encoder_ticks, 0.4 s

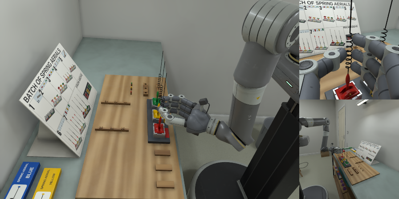R joints -32 73 0 124 106 -119 146, 551 13 164, 84 -55 -1, -55 -83 -2, 7, tips 0 -16 175, 30 14 178, 0 14 177, -30 14 178. Torso joints 913. Base. Camera 709 673 708, -12 -79 -60, -99 9 8
1686,2877,2053,3455,3258,695,3712,7,0,-16,175,30,14,178,0,14,177,-30,14,178,913,0,0,2048

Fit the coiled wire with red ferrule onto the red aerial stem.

1680,2889,2051,3442,3273,688,3718,0,0,9,163,30,-3,171,0,-1,171,-30,-2,171,914,0,0,2048
